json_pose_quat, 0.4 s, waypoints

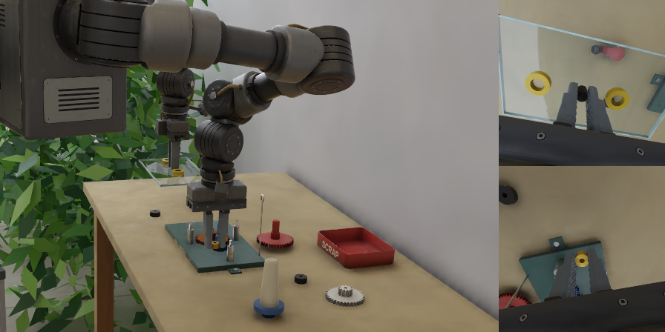R 357 -115 69, 0 0 -100, -97 24 0, 17. L 499 313 109, 0 0 -100, -25 -97 0, 13. Base. Camera -437 -1348 627, 56 79 -26, 82 -56 5
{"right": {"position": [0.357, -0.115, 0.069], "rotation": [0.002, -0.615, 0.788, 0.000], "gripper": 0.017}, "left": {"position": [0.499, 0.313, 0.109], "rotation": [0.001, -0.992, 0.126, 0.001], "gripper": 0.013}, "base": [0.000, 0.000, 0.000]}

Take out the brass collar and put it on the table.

{"right": {"position": [0.333, -0.154, 0.021], "rotation": [0.000, -0.615, 0.789, -0.001], "gripper": 0.000}, "left": {"rotation": [0.000, -0.992, 0.126, 0.000], "gripper": 0.000}}
